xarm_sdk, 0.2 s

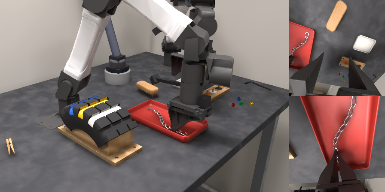R 371 -203 816, 3 -3 -100, 8 100 -3, 6. L 270 -9 910, -6 3 -100, -4 100 3, 75. Camera 717 -854 1238, -52 75 -41, 82 58 2
right.set_servo_cartesian([370.9, -203.2, 816.4, -178.4, 1.6, 175.3])
right.set_gripper_position(69)
left.set_servo_cartesian([270.3, -8.9, 910.5, 178.1, -3.3, -177.6])
left.set_gripper_position(850)

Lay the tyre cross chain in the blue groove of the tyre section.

right.set_servo_cartesian([368.4, -203.4, 820.7, -178.6, 1.9, 174.7])
right.set_gripper_position(13)
